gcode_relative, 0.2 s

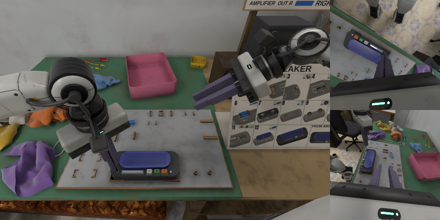R 439 -232 213, 31 71 -63, 93 -37 4, 26. L 391 39 115, 0 0 -100, -34 94 0, 2. Base. Head -19 45. Camera 146 -27 521, 67 -23 -71, -33 -94 0

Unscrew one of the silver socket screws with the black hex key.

T2 G91 G1 X0.0 Y0.5 Z0.0 A0.0 B0.1 C22.0 S0.0
